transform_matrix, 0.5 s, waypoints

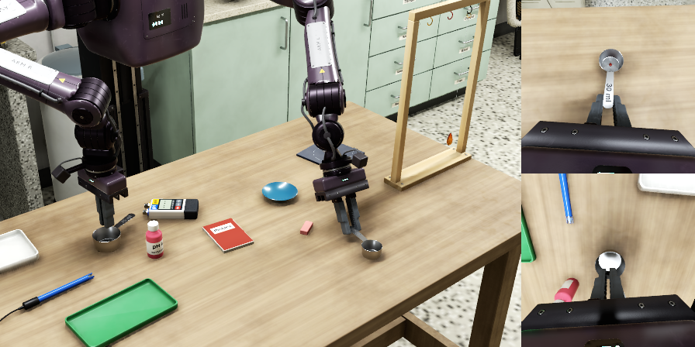R 298 -360 68, 0 0 -100, -100 6 0, 5. L 669 10 27, 47 -17 -87, -34 -94 0, 16. Base. Camera 1375 -1123 922, -56 66 -50, 76 65 1
right matrix: -0.063 -0.998 0.001 0.298 -0.998 0.063 -0.001 -0.360 0.001 -0.001 -1.000 0.068; gripper: 0.005
left matrix: 0.815 -0.339 0.470 0.669 -0.296 -0.941 -0.165 0.010 0.498 -0.004 -0.867 0.027; gripper: 0.016
base: 0.000 0.000 0.000

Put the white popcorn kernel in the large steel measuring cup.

right matrix: -0.062 -0.998 0.002 0.293 -0.998 0.062 -0.001 -0.361 0.001 -0.002 -1.000 0.059; gripper: 0.006
left matrix: 0.815 -0.338 0.470 0.670 -0.295 -0.941 -0.165 0.010 0.498 -0.004 -0.867 0.027; gripper: 0.009
